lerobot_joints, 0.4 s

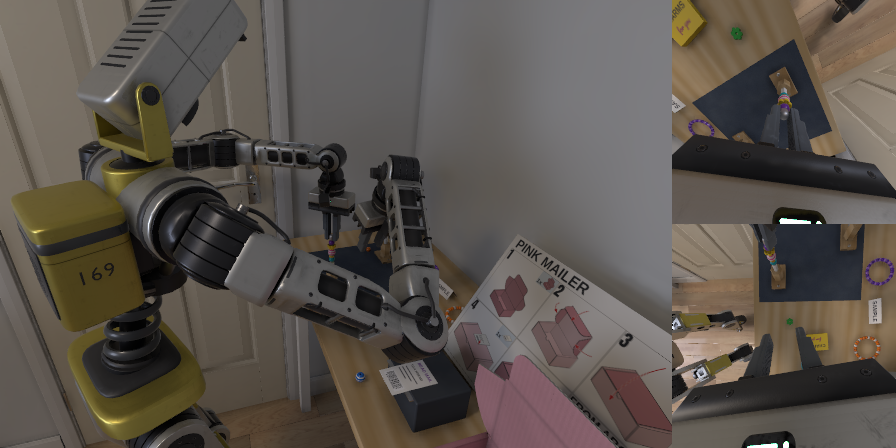R joints 49 36 -32 110 75 -103 158, 442 -136 224, 11 41 -91, 97 -26 0, 33. L joints 83 16 -86 79 -97 91 -95, 488 37 162, 0 0 -100, -37 93 0, 12. Torso joints 449. Base. Camera -157 -646 648, 63 65 -44, 72 -69 0
{"right_j1.pos": 49.1, "right_j2.pos": 35.8, "right_j3.pos": -32.4, "right_j4.pos": 110.0, "right_j5.pos": 75.1, "right_j6.pos": -102.9, "right_j7.pos": 158.4, "right_grip.pos": 30, "left_j1.pos": 83.1, "left_j2.pos": 16.0, "left_j3.pos": -85.6, "left_j4.pos": 79.4, "left_j5.pos": -96.9, "left_j6.pos": 91.2, "left_j7.pos": -95.4, "left_grip.pos": 11, "t1.pos": 448.5, "forward.pos": 0.0, "left.pos": 0.0, "turn_left.pos": 0.0}

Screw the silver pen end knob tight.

{"right_j1.pos": 49.1, "right_j2.pos": 35.8, "right_j3.pos": -32.5, "right_j4.pos": 109.9, "right_j5.pos": 75.1, "right_j6.pos": -102.9, "right_j7.pos": 158.4, "right_grip.pos": 30, "left_j1.pos": 84.2, "left_j2.pos": 16.1, "left_j3.pos": -87.4, "left_j4.pos": 79.3, "left_j5.pos": -95.7, "left_j6.pos": 89.9, "left_j7.pos": -145.8, "left_grip.pos": 8, "t1.pos": 448.5, "forward.pos": 0.0, "left.pos": 0.0, "turn_left.pos": 0.0}
